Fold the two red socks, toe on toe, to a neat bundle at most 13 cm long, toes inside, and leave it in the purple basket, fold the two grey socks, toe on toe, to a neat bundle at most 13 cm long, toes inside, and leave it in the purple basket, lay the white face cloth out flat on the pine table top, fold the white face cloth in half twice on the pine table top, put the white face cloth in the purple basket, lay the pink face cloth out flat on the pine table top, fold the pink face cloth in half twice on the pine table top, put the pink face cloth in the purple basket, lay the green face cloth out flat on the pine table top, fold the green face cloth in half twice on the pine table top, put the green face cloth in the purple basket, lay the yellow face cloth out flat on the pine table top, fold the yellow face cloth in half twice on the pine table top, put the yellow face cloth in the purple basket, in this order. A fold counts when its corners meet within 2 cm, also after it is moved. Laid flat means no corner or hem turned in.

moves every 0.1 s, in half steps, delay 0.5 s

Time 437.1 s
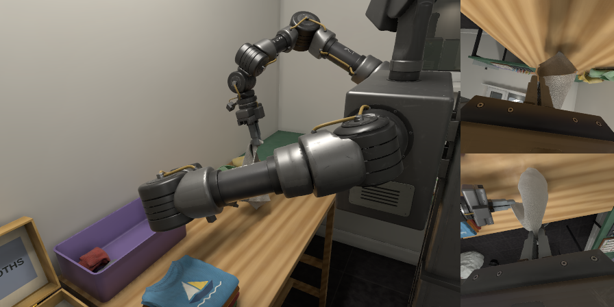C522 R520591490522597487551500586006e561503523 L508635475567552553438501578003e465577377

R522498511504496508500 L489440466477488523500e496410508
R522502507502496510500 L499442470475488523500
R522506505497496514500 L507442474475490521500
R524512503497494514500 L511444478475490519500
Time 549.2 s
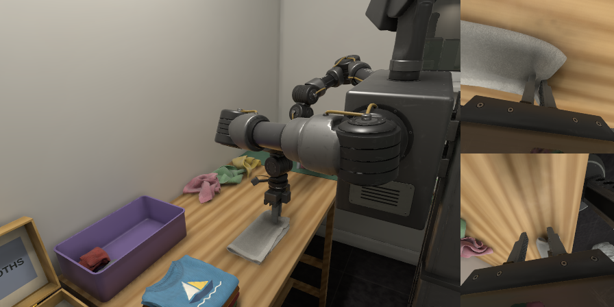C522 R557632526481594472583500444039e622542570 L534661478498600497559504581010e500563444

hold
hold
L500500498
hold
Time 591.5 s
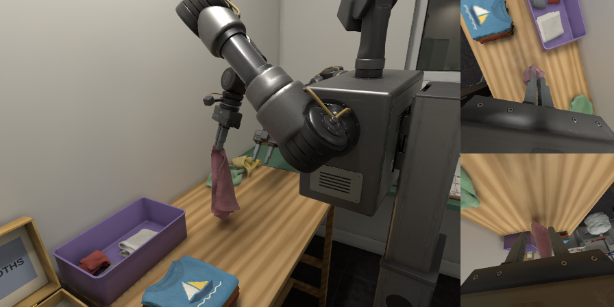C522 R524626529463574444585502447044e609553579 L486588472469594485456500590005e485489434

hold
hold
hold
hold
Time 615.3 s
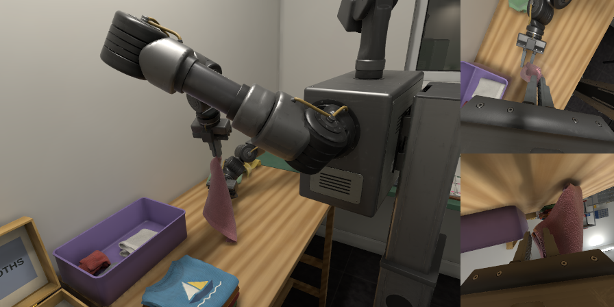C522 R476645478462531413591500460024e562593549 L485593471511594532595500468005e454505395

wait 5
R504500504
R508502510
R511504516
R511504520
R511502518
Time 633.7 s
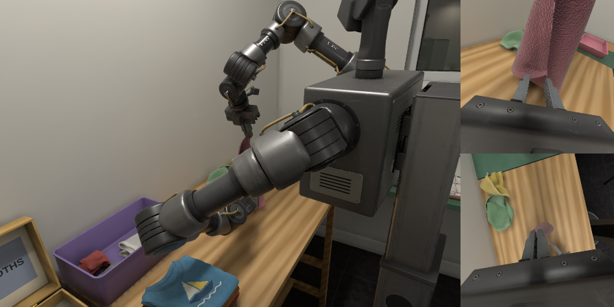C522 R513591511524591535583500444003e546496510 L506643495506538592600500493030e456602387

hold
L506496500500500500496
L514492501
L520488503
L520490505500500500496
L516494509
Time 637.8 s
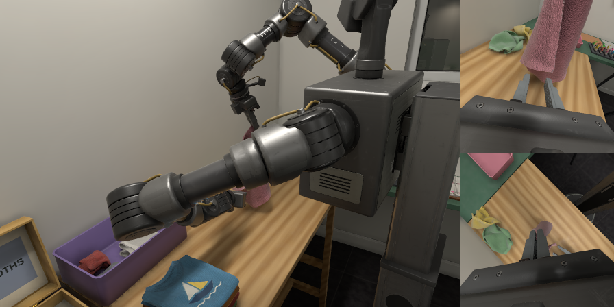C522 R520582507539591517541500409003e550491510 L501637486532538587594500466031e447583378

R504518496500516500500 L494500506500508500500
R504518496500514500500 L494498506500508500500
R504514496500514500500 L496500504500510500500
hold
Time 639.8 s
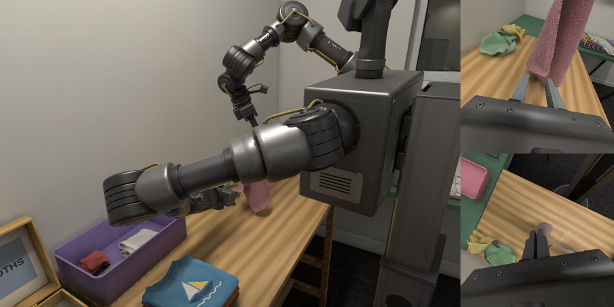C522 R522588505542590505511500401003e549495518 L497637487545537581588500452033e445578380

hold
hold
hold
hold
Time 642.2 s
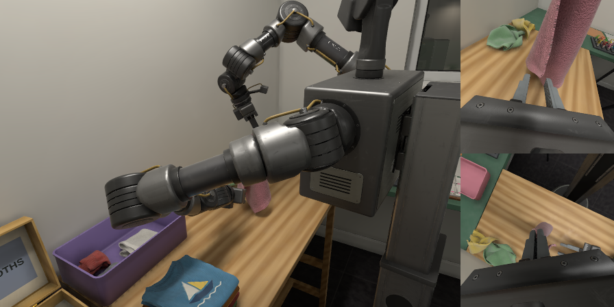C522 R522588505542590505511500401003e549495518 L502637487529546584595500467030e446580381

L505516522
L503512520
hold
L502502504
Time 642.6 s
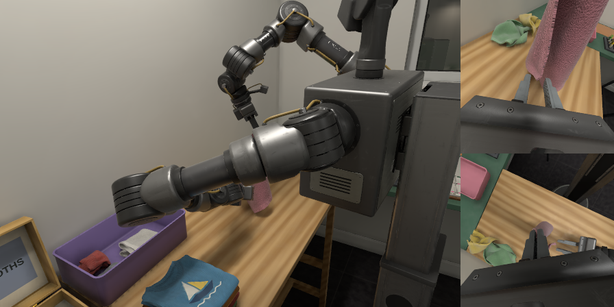C522 R522588505542590505511500401003e549495518 L505638489521550584597500476027e447582386

hold
hold
hold
hold
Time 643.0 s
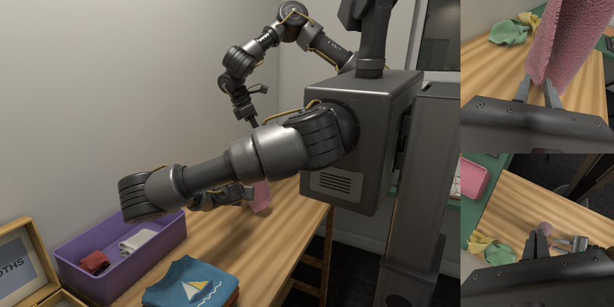C522 R522588505542590505511500401003e549495518 L506640493521550584597500476027e448584392

hold
hold
hold
hold
hold
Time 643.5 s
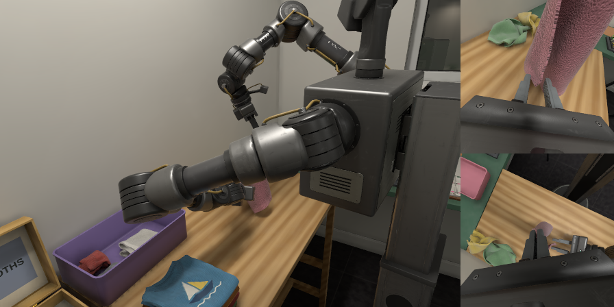C522 R522588505542590505511500401003e549495518 L506641493521550584597500476027e448584392

L500500500500500500496
hold
hold
L500498500500500500496
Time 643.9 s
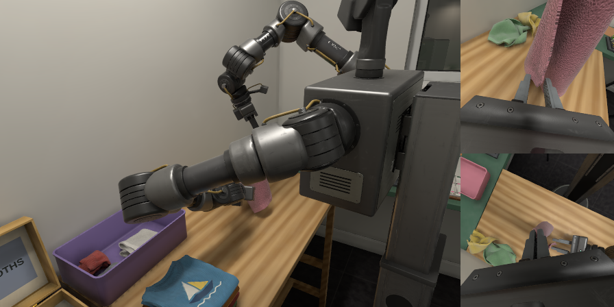C522 R522588505542590505511500401003e549495518 L506641493521550584597500476027e448584392

L500498500500500500496
L500500500500500500496
L502500500500500500496
L502500500500500500496
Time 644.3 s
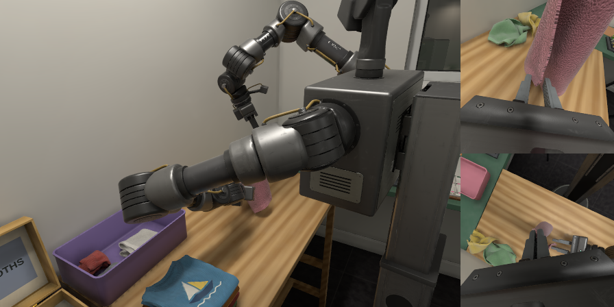C522 R522588505542590505511500401003e549495518 L506641493521550584597500476023e448584392

L500500500500500500496
L500500500500500500497
L500500500500500500497
hold
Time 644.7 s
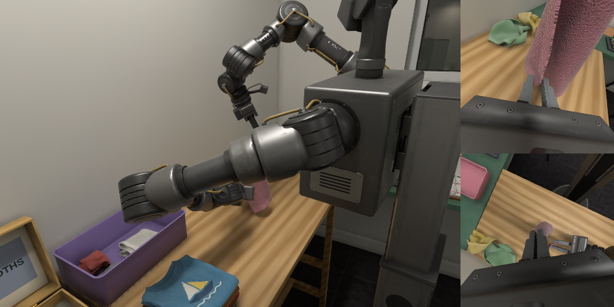C522 R522588505542590505511500401003e549495518 L506641493521550584597500476015e448584392

L500500500500500500497
hold
hold
hold
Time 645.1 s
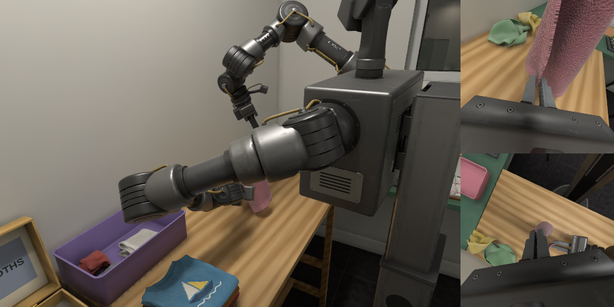C522 R522588505542590505511500401003e549495518 L506641493521550584597500476006e448584392

hold
L500498500500500500506
hold
hold
hold
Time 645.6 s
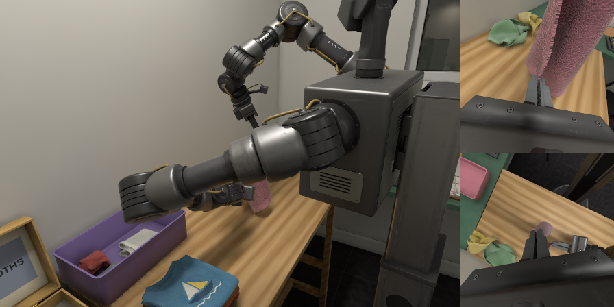C522 R522588505542590505511500401003e549495518 L506641493521550584597500476003e448584392

R500500502
R496500506500496504500 L494496498494502504500
R492502512498488508500 L482492493488502508500
R487502516498484510500 L472486491484504509500
R485502519498484508500 L468482489484504511500
R481502521500484508500 L464478487484504511500
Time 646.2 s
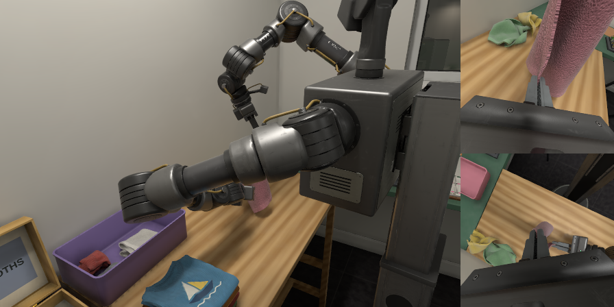C522 R522588505542590505511500401003e549495518 L506640493521550584597500476003e448584392

R479504523500484508500 L461476485484504511500
R479504523500484510500 L456476486482504509500
R479504523498484510500 L458476486482504511500e491418516
R479504523498482512500 L460474489482504511500
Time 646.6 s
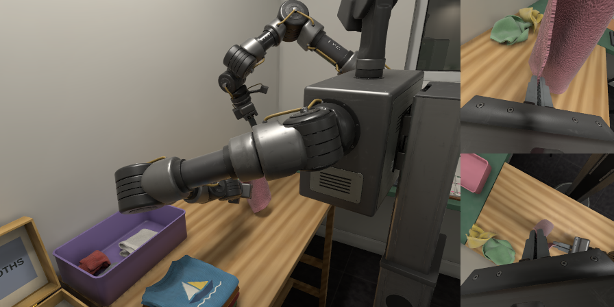C522 R521588507538592506518499402003e550495519 L503639492520556580597502474003e446578394

R477506523498478512500 L460470489480506513500
R475508523500478512500 L456468490478506513500
R473510523500478512500 L456468488477506515500
R473510523498478512500 L456468488477506515500
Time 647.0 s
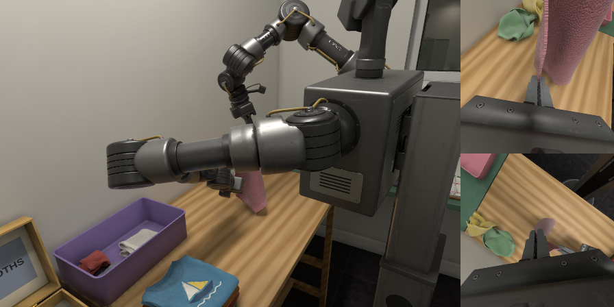C522 R517589511532594510528500404003e551494520 L495635490518566573596506471003e443564395

R473510523498478512500e506498510 L458466490477506515500
R471512521498478512500 L458464492478504513500
R469512521498478512500e501510518 L458464490477504515500
R469514519498478512500e501520530 L458464490477506515500
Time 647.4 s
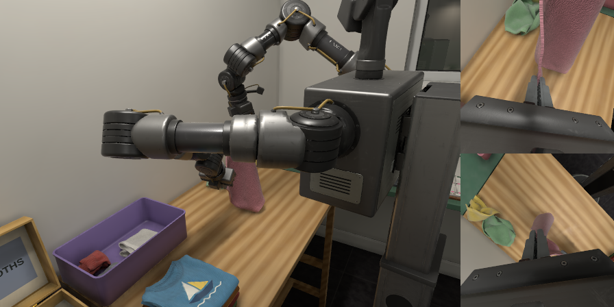C522 R512590516524596512541501409003e552494521 L487629487514576563594510467003e443548398

R469514519498478512500e503518528 L458464492477506515500
R469514519499478514500e503512522 L460462495478506513500
R471512517500480512500 L464464495478506513500
R473510515500482510500 L468466495482504511500
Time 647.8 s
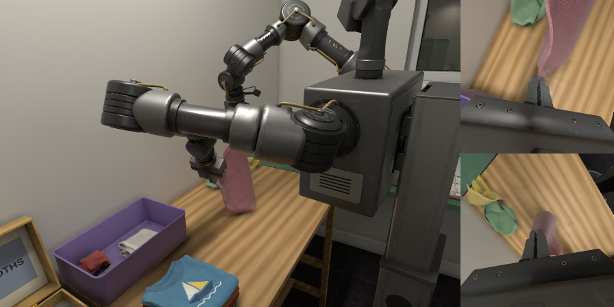C522 R507592520514598514554504416003e553494523 L479622485508586550591514462003e445534402

R476510511498484508500e501518520 L472470497484504511500
R476512511498486508500e499522522 L474472499486504509500
R476512511498486508500e499522522 L474472499488504510500
R478512511500488508500 L476474499488502508500
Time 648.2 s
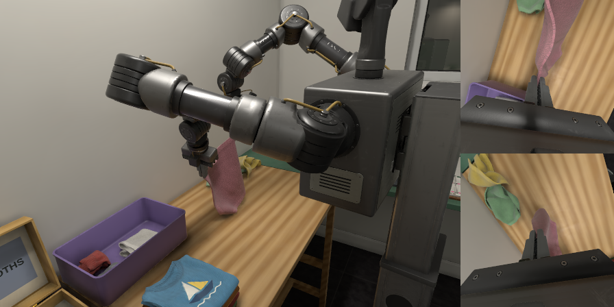C522 R501595523506599513564506423003e553498528 L471616484502592538589516457003e449522407

R480512507500488508500 L478474499488502508500
R478508505500486508500 L480476499486504509500
R480508505498486508500 L480478499486504509500
R484508505498486508500 L482482499486504509500
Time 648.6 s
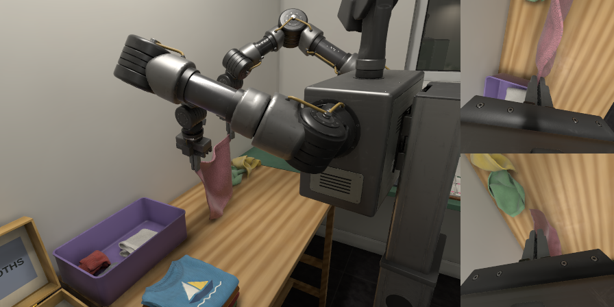C522 R496597526497599512573511432003e553501532 L464609483495597525586517451003e453515412

R488506506500488506500 L486484499488504508500
R492502504500492504500 L492490498
R496500500 L498496498
hold
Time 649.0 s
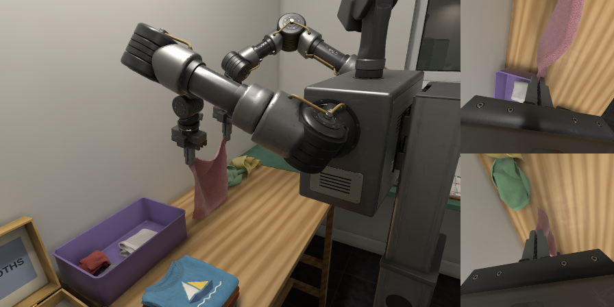C522 R491600528491599511578514439003e553504534 L460604483490598517584517448003e457510416

hold
hold
hold
hold
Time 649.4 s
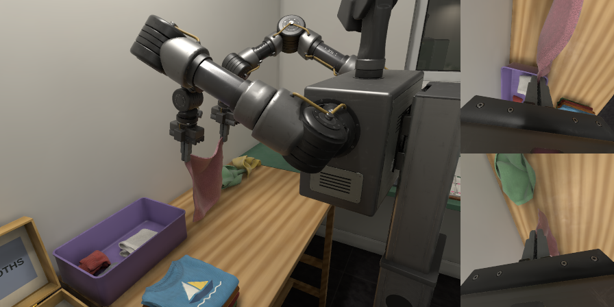C522 R488601530486599510582517445003e553505536 L457601483486599510582517445003e461507420

hold
hold
hold
hold
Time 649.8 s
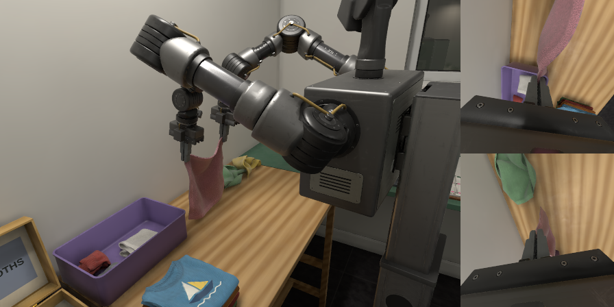C522 R488601529486599510582517445003e553505536 L457601483486599510582517445003e461507420

hold
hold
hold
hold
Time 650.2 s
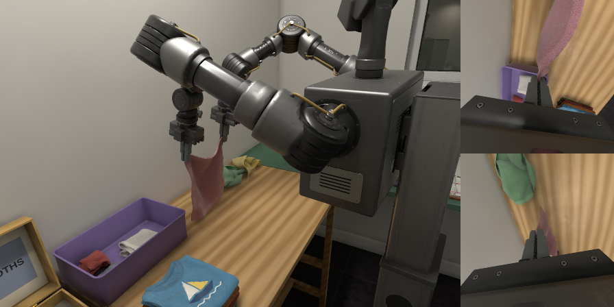C522 R488601529486599510582517445003e553505536 L457601483486599510582517445003e461507420

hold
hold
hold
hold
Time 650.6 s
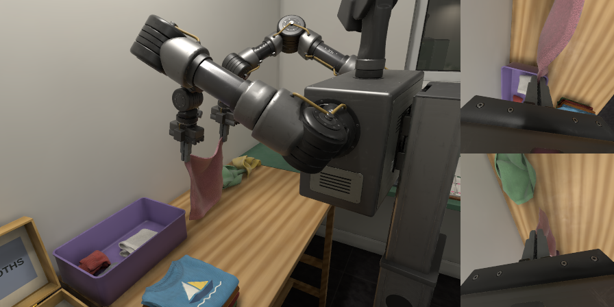C522 R488601529486599510582517445003e553505536 L457601483486599510582517445003e461507420

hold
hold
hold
R500502506 L496500500500500502500
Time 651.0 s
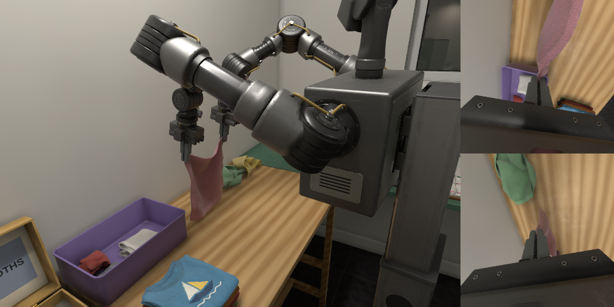C522 R488601529486599510582517445003e553505536 L457601483486599510582517445003e461507420

R500502510502500502500 L494502502
R501504516502500504500 L492504502502500504500
R501504518502500504500e507510516 L490506502
R501504518e505516520 L490504500502500504500
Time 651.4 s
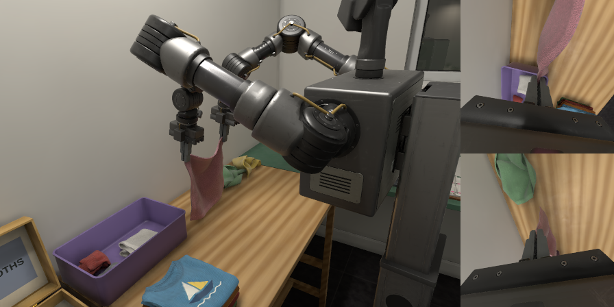C522 R488601529486599510582517445003e553505536 L457601483486599510582517445003e461507420

R499504514502500502500e503514516 L492504500
Re502508510 L494502500502500502500
hold
hold
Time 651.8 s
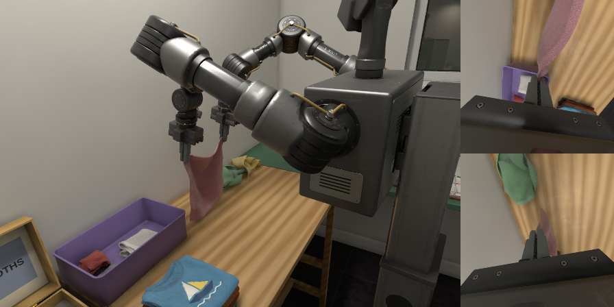C522 R488601531485598510582518445003e554505537 L456601483485598510582518445003e461507420

hold
hold
hold
hold
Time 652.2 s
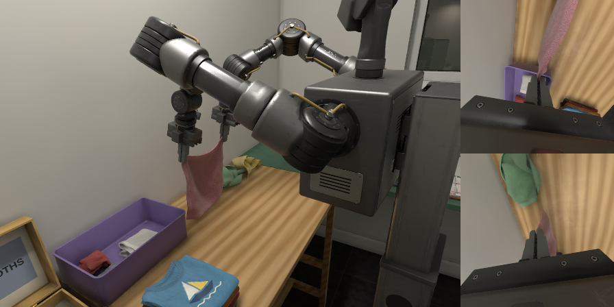C522 R488602534483598511581520445003e555508540 L454602483483598511581520445003e460507420

hold
hold
hold
hold
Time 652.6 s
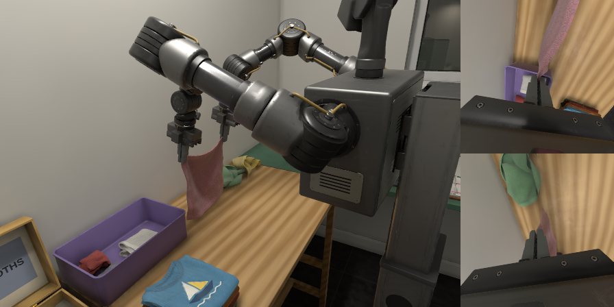C522 R488602534483598511581520445003e555508540 L454602483483598511581521446003e460507420

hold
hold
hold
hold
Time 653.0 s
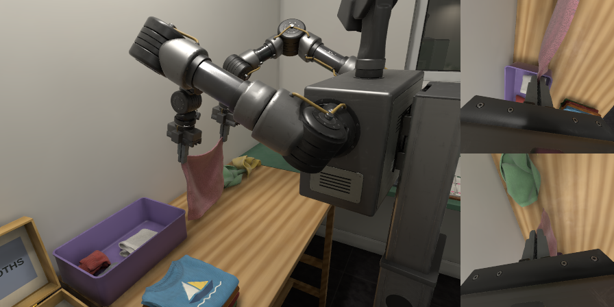C522 R488602534483598511581520445003e555508540 L454602483483598511581521446003e460507420

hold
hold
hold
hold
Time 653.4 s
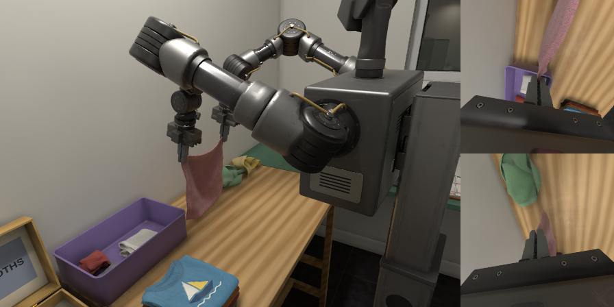C522 R488602534483598511581520445003e555508540 L454602483483598511581521446003e460507420

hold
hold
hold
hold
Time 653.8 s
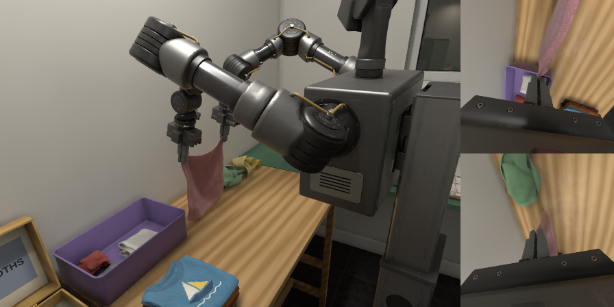C522 R488602534483598511581520445003e555508540 L454602483483598511581521446003e460507420

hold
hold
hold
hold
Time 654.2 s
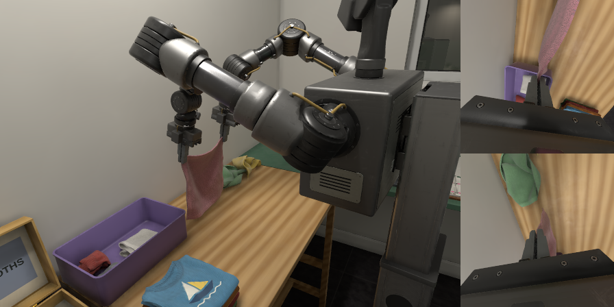C522 R488602534483598511581520445003e555508540 L454602483483598511581521446003e460507420

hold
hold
R496508504502500502500 L496506502
R492516508 L490516506502500502500
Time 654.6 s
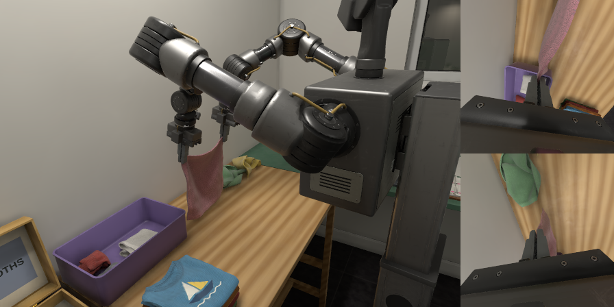C522 R488602534483598511581520445003e555508540 L454602483483598511581521446003e460507420

R490524512 L486524507
R490528510502500502500 L488528506502500504500
R500534502504500506500 L498534500504500504500
R512538492506500508500 L512538492506500508500e496514504
R525542485506498510500 L523542485506500508500e494516502
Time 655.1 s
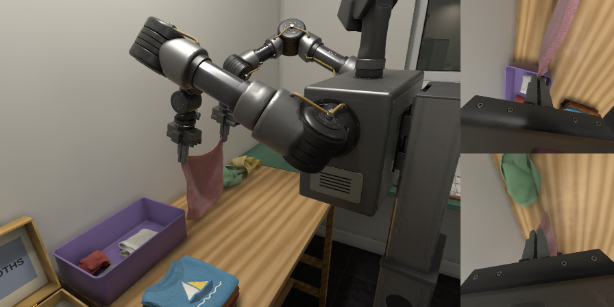C522 R488603534483598512581521445003e555508540 L454602483483598511581521446003e460508420

R529544481506500508500 L531544481506502508500e488530502
R535548479504500508500 L533548477504500508500e480544501
R537552473504500506500e501540524 L537550473504500508500
R543554470504500506500 L541554469504500506500
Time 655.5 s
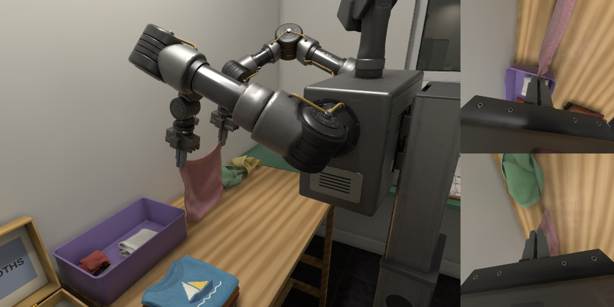C522 R486608536481597513581523446003e553512541 L452608484481597513581523446003e459511421

R547556470504500506500 L547556468504500506500
R551554470504500506500 L551554468504500506500
R551554468504500506500 L551554468506500506500
R549552466506500506500 L549554468506500506500
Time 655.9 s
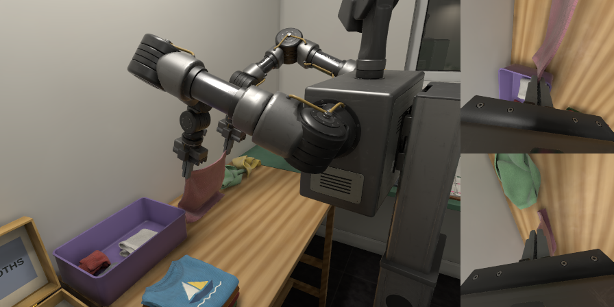C522 R492617532475595517579530447003e554516544 L457617481475596516579530447003e456517421

R545552468 L547552468504500506500
R543550470504500504500 L543550470502500504500e507554534
R543548474e486558501 L541546473e505562528
R539544473e488558502 L539546475
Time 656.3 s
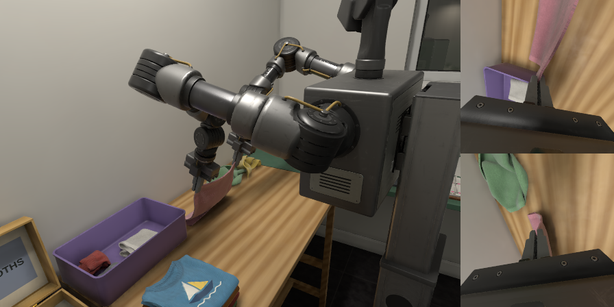C522 R500628526471594519578534447003e553524548 L466628475471594519578535448003e455524425

R537542475 L537544475502500502500
R537544475 L537544475
R537542475502500502500e486556489 L537542473
R537540475e488564494 L537538475
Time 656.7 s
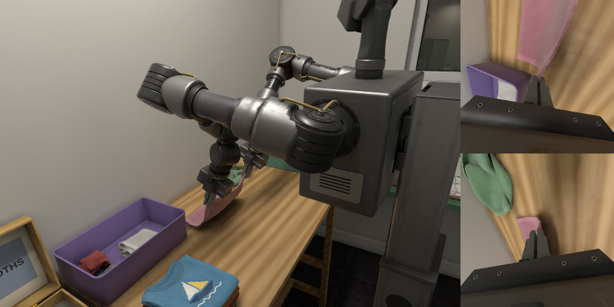C522 R510638520468592522577539448003e549532547 L475638468468592522577539449003e457533432

R537538475e490560488 L535538475500500502500e538536549
R535534477e487546484 L537534477e544532554
R535530475e481536475 L537530475e542536548
R537528475e479532471 L537526475e542536544
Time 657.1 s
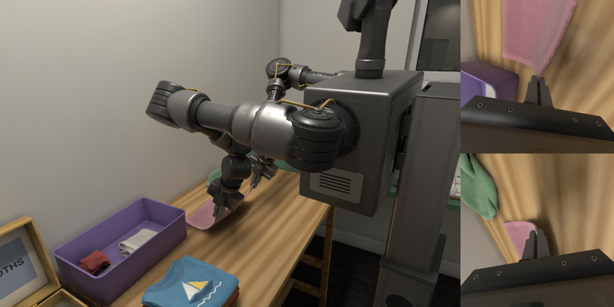C522 R517647515467592522576539449003e546542546 L482647463467592522576540449003e459544439

R537526475e479532465 L535528473
R537526475e472522457 L535526475
R533524477e474522457 L533524479
R529520481e479522461 L529520481
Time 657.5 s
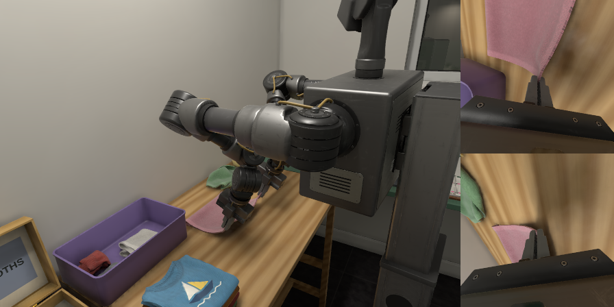C522 R524654510467592522576540449003e544554544 L490655459466591523576541449003e466552447

R523514485e487522474 L523516485
R512508492e493512486
R506504496e496506492 L504502496
Re498500496
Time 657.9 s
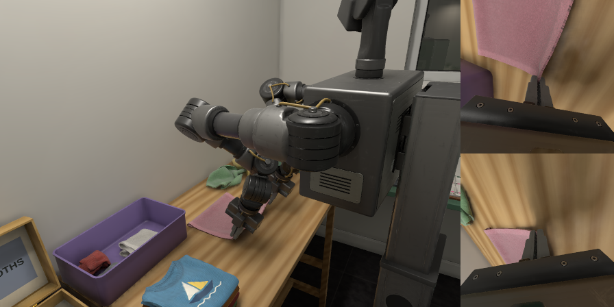C522 R531660505467592522576540449003e540559537 L497660454466591523576541449003e474559455

L500500500
hold
R500492502 L500492500498500498500
R498478504496500496500 L498478502496500496500
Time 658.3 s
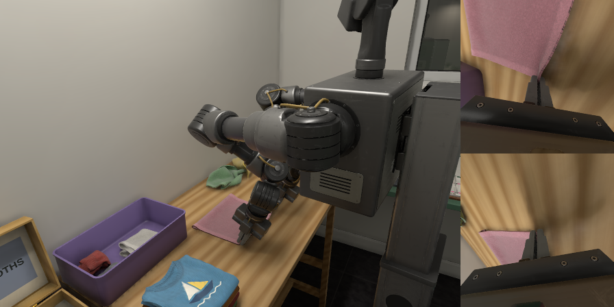C522 R536663502467592522576540449003e537563532 L501663451466591523576541449003e481565460

R496462504494500492500 L496462504496500494500
R494448506494500492500 L494450506494500492500
R494440506494500492500 L494440506494500490500
R496438506494500492500 L496436504494500490500
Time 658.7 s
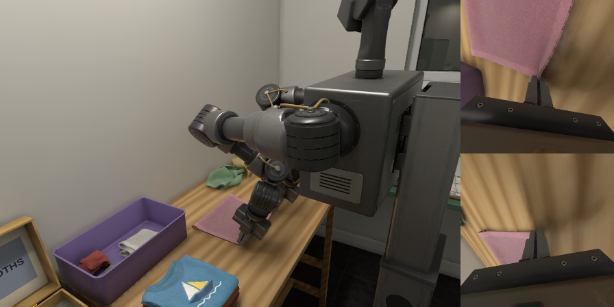C522 R536663502467592522576540449003e536563531 L501663451466591522576541449003e482565460

R498436502494500492500 L498436502494500492500
R502434500494500490500e521422521 L502434500494500490500
R504432498492498490500e525420517 L504432498494500490500
R504432496492500490500 L506432496492500490500e485404463
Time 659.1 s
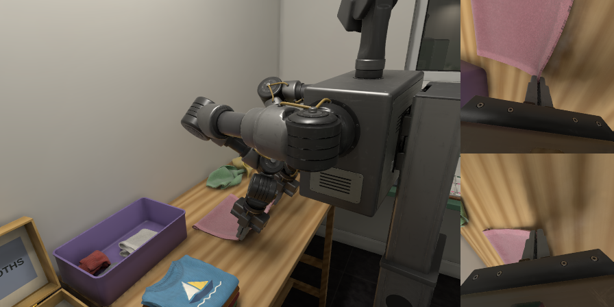C522 R535657503470593520577536448003e539556536 L501657451470593520577536448003e476557457

R504434496492500490500 L506434496492502490500e541346485
R506434496494500490500 L506434496492502490500e604298504
R508434498494500490500 L506432498492500490500e646294505
R508434496492500490500 L506432498492498490500e623342482
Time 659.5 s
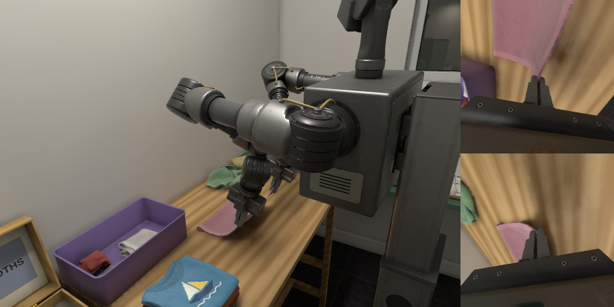C522 R535644504476596516579529446003e542542541 L500644452476596516580529447003e469542450

R506436494492500490500 L504434498494498488500e572390457
R502442494494500490500 L502442496494500490500e532424447
R500448496494500492500 L500448496494500490500
R502452496494500492500 L502452496494500492500e488460442
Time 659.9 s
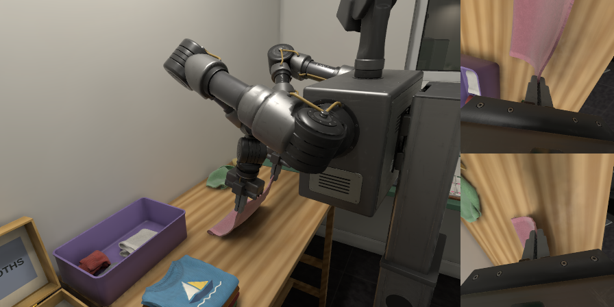C522 R535631503483598512581521446003e548527544 L501631451482598512581521445003e476514447

R506452498494500494500 L506452498496500494500e476468437
R506454498496500494500 L506454498496500494500e470476439
R504456498496500494500 L504456496494500494500e470482441
R502458496496500492500 L502458496494500492500e468488445
